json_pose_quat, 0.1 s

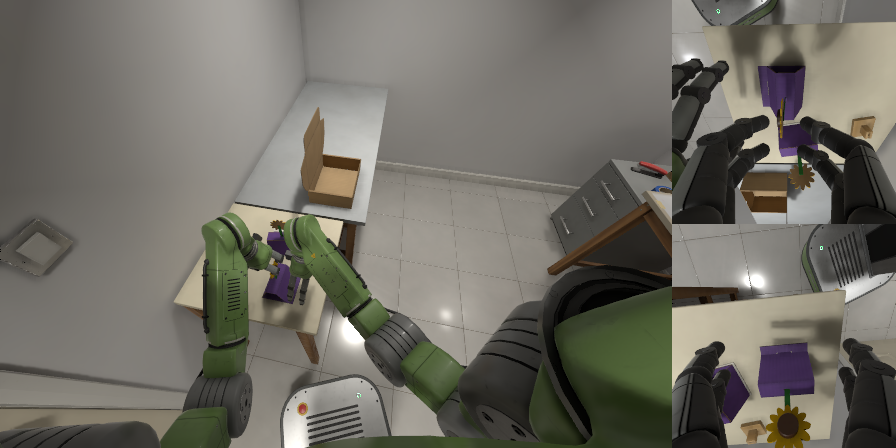R 456 16 128, 4 8 -100, -89 46 0, 126, tips 18 -74 147, 18 74 146, -18 74 147, -18 -74 147. L 489 117 193, 23 -12 -96, 43 90 -1, 33, tips 18 25 147, 18 -24 147, -18 -25 147, -18 24 146. Base. Camera 106 -14 856, 59 -12 -80, -20 -98 0
{"right": {"position": [0.456, 0.016, 0.128], "rotation": [0.038, -0.521, 0.853, 0.025], "gripper": 0.126, "thumb": [0.018, -0.074, 0.147], "index": [0.018, 0.074, 0.146], "middle": [-0.018, 0.074, 0.147], "ring": [-0.018, -0.074, 0.147]}, "left": {"position": [0.489, 0.117, 0.193], "rotation": [0.128, 0.217, 0.967, -0.035], "gripper": 0.033, "thumb": [0.018, 0.025, 0.147], "index": [0.018, -0.024, 0.147], "middle": [-0.018, -0.025, 0.147], "ring": [-0.018, 0.024, 0.146]}, "base": [0.000, 0.000, 0.000]}

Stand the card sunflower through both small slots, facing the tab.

{"right": {"index": [0.018, 0.074, 0.147], "middle": [-0.018, 0.073, 0.147]}, "left": {"position": [0.486, 0.120, 0.226], "rotation": [0.126, 0.217, 0.967, -0.035], "gripper": 0.035, "thumb": [0.018, 0.026, 0.147], "index": [0.018, -0.026, 0.147], "middle": [-0.018, -0.026, 0.147], "ring": [-0.018, 0.025, 0.146]}}
